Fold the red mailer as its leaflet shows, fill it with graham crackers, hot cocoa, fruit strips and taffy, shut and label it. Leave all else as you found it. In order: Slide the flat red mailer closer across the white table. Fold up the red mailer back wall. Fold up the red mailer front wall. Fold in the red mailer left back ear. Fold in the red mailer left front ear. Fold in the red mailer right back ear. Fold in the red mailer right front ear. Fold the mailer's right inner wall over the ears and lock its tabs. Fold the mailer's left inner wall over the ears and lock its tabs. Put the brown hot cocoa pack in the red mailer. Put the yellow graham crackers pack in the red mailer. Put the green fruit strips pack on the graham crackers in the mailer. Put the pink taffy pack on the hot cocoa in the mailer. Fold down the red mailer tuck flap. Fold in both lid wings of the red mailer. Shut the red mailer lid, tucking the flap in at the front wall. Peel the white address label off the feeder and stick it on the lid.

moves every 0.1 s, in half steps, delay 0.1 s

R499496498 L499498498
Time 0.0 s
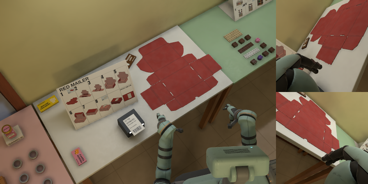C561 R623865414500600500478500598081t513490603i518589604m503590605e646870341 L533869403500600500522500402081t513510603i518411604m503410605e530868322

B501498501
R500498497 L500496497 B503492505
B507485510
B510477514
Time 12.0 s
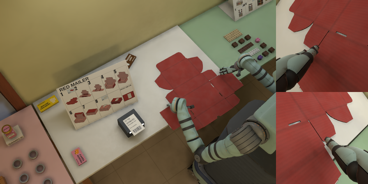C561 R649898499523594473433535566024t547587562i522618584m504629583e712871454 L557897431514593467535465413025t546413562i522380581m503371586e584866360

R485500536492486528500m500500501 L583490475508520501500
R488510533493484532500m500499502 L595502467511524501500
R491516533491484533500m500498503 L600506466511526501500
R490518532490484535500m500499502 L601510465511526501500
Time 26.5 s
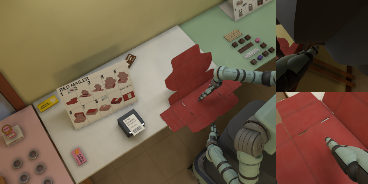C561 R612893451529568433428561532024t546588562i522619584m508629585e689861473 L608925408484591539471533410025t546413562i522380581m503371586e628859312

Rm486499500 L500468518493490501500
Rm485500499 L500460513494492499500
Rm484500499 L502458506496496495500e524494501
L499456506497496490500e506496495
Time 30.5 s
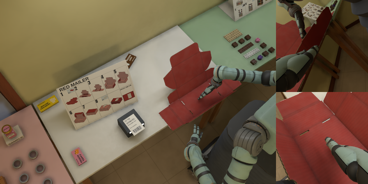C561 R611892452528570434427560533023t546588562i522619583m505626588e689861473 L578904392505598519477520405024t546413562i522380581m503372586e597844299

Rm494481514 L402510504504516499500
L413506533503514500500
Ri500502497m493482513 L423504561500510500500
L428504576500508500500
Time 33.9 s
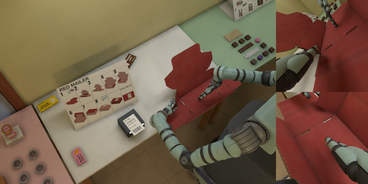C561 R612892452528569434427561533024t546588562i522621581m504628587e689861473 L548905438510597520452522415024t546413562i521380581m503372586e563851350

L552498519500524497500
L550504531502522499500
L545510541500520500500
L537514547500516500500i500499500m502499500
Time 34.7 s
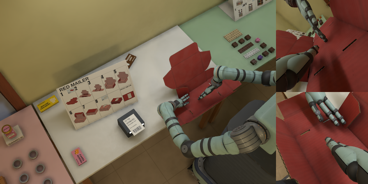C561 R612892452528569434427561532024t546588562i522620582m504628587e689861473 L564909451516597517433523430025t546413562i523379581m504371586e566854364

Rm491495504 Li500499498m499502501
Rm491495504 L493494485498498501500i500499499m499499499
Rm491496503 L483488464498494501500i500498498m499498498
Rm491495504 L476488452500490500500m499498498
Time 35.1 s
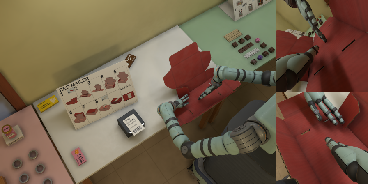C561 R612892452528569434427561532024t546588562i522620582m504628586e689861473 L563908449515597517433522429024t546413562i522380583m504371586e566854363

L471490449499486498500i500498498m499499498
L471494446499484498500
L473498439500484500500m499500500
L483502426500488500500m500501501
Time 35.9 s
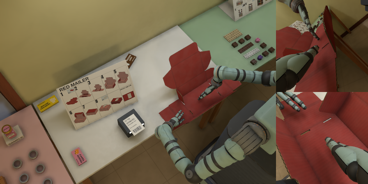C561 R612892452528569434427561532024t546588562i522620582m504628586e689861473 L555907417512597519447522418025t546413562i522379581m503371585e568851333

L509502404499496498500
L524504420
L545504442500498500500
L555504475
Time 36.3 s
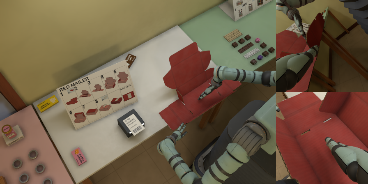C561 R612892451528569434428561533024t546588562i522620582m503629586e689861473 L558907398511597519449522417025t546413562i522379581m504371585e574846316

L550506513
L531502537499504498500
L507496549499508498500
Rm492494506 L488492554499512498500
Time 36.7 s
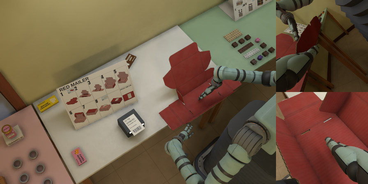C561 R612892451528569434427561532024t546588562i522620582m503629585e689861473 L567908401511597519448522418025t546413562i522379581m504371585e579847313

L475488555500518500500m500501501
L472486557500522500500
L477486560500524500500
L487490563500526500500m498500500
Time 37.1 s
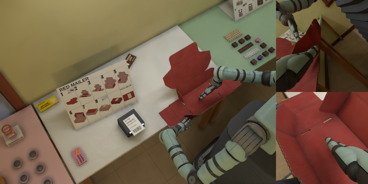C561 R612892451528569434428561533024t546588562i522620582m503629586e689861473 L563906412514597517436522426024t546413562i522379581m505373587e570849326

Rm492495505 L497496565500530500500m497499500
L506500563497532500500
L517502561496532498500m498498498
L528506555491532495500
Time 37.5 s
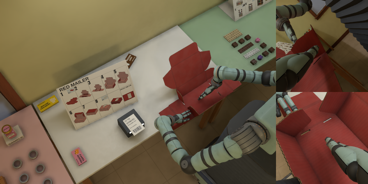C561 R612892452528569434428561533024t546588562i522620582m503629586e689861473 L563906426519597513421523443025t546413562i522379581m503372587e563850344

Rm492496504 L537510545486530493500m499499499
L545512535481526493500m499498498
L553512526477522491500m500498497
Rm492497503 L541508515482514494500i501500500m501499498
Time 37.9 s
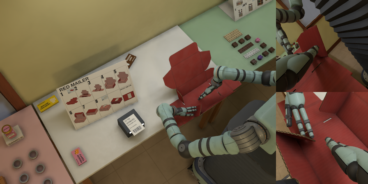C561 R612892452528569434427561532024t546588562i522620582m504629587e689861473 L572909434526597497412522459026t546413562i522379581m502370585e562850363

Rm492496503 L518502506492506499500
Lm501499498
Lm501499498
Rm492496503 Lm501499499
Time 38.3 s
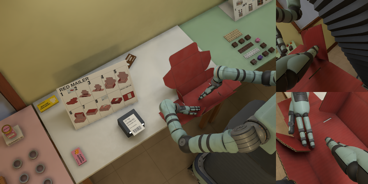C561 R612892452528569433427561532024t546588562i522620582m504629586e689861473 L576910435527596490410521462025t546413562i522379581m503372587e563850369

Lm500498498
Lm500498497
Li500500499m500498497
Rm491496504 Li500500499
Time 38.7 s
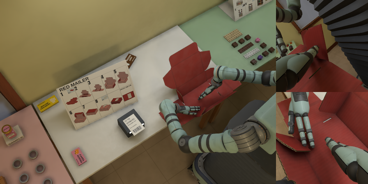C561 R612892452528569433427561532024t546588562i522620582m504628586e689861473 L576910435527596490410521462025t546413562i522379581m504372587e562850369

L486498496507496502500i500501499m500499498
L464494491515488506500i501500498
Rm491496503 L453492482519480507500i501499497
L451492473519476507500i501499496
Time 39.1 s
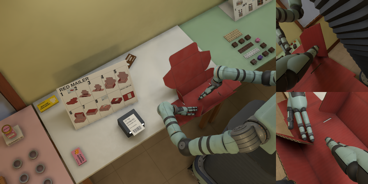C561 R612892452528569433427561532024t546588562i522620582m504629586e689861473 L571909434525597498412522458023t546413562i522381583m504373588e562850366

L456494463515474508500i501498495
L464496457509470508500i500498497
Rm491495504 L462490451505468506500i500500501
L455480449499468506500
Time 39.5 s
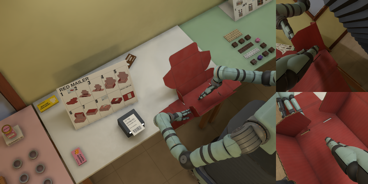C561 R612892452528569433428561532024t546588562i522620582m504629585e689861473 L561908426518598512422522442024t546413562i523378579m504373589e562850350

Rm491495505 L465482461498476504500i500501502
L485492482498490501500
L496496498
Rm492496504 L500498503
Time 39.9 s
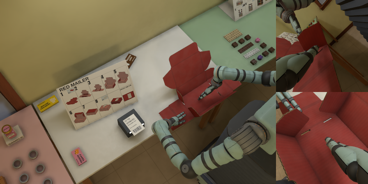C561 R612892451528569434428561532024t546588562i522620582m503629585e689861473 L555905420514598514430519431024t546413562i523379582m504373589e563848338

hold
Li500500499
L502488499498498501500
L501450492494486505500
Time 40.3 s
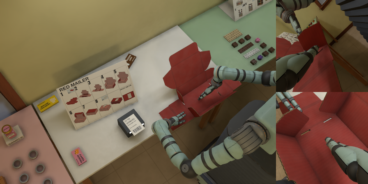C561 R612892451528569434427561532024t546588562i522620582m503629586e689861473 L555905420514598514430519431024t546413562i523380582m504373588e563848339

L504414486491474508500
L514410488492468506500
L522420492494466502500
L530438498497466500500i500500501
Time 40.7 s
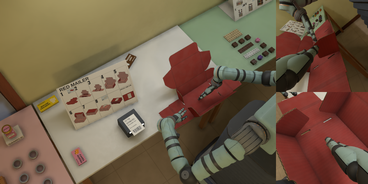C561 R612892451528569434427561532024t546588562i522620582m503629586e689861473 L557889417506599510444511418024t546413562i523379581m504373588e560839328

L537452503500464500500
L540460508500462500500
L543466511499462498500e510502484
L545476517497464497500e514522498
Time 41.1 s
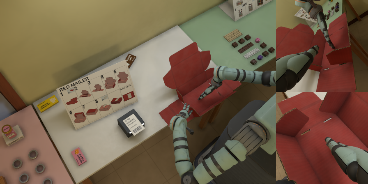C561 R612892451528569434428561532024t546588562i522620582m503629586e689861473 L565878417502600510469510405024t546413562i523379582m504373588e560833321

L550488523496464498500i500500499e519540513
L553494529494462499500e524556529
L554498533494462499500
L555500535496462498500
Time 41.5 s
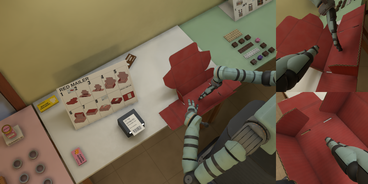C561 R612892451528569434428561532024t546588562i522620582m503629586e689861473 L576876422501600507497507400024t546413562i523380581m504373588e564841323

L555500535494462499500
L557500534494462499500i500500501
L557498534494462499500
L554498533494462499500
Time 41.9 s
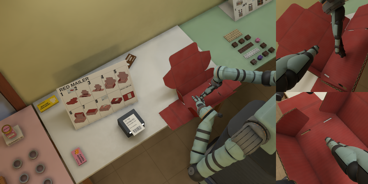C561 R612892451528569434427561532024t546588562i522620582m504629586e689861473 L588877429500600503526503404024t546413562i523379581m504373588e573856337

L548500530494466499500
L528500518497482500500i500500499
Rm492495504 L508498506
Li500500499
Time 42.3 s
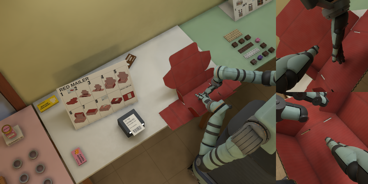C561 R612892452528569433427561532025t546588562i522620582m504629585e689861473 L597877434500600501544501410024t546413562i523380582m504373588e586866350

hold
Rm492495505
Rm492494506
hold
Rm491495505 L497500500
hold
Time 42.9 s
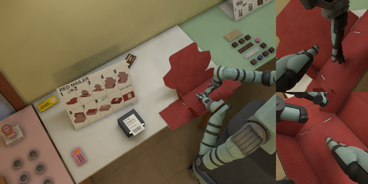C561 R612892452528569433427561532024t546588562i522620582m504629585e689861473 L596877434500600501544501410024t546413562i523380581m504373588e586866350

hold
Lm500499498
Lt504502501i499502502
Lt517518511i498507509m500506505
Lt518543527i496520518m500514511
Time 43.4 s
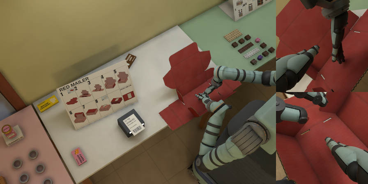C561 R612892452528569433427561532024t546588562i522620582m504629586e689861473 L596877434500600500544501410024t549414563i522381582m504374589e585866350

Lt497565537i496527519m500526513
Lt460576532i497520513m500525509
Lt451560516i499513506m500521503
Lt463534503
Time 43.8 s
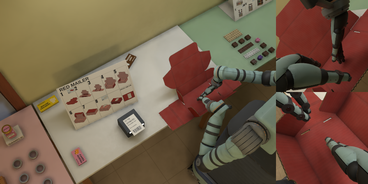C561 R612892452528569433427561532024t546588562i522620582m504629586e689861473 L596877434500600501544501410069t540487605i518407603m504403605e585866350

Rm490495505 Lt483516497
Lt493506498
Rm490495504 L498512501
Rm490493506 L498544501
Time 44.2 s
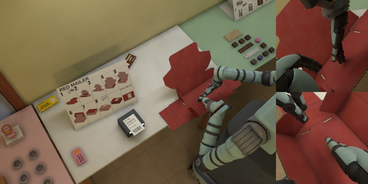C561 R612892452528569433427561532024t546588562i522620582m504629586e689861473 L596877434500600501544501410081t514510603i518411604m504410605e585866350

Rm490493505 L498570501500498500500
Rm490495504 L498576501
L495566504500500500500
L492554509
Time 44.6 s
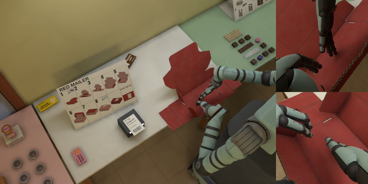C561 R612892452528569434427561532024t546588562i522620582m504629586e689861473 L596892434499600500545500411081t513511603i518411604m504410605e585865345

L490540513
L487526519e485496513
L485516523
L484512521
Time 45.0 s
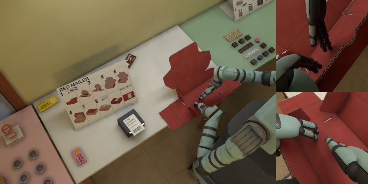C561 R612892451528569433427561532025t546588562i522620582m504629585e689861473 L594900438499600500545500410081t513511603i518411604m504410605e583864346

L486512517
Rm491494505 L490512513
L494512508
L495514504
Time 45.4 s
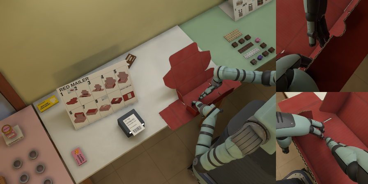C561 R612892452528569433427561532024t546588562i522620582m504629585e689861473 L592903441499600500545500411081t513511603i518411604m504410605e581864349

L498514501t500499500
hold
R503506500m491495506
R503488500
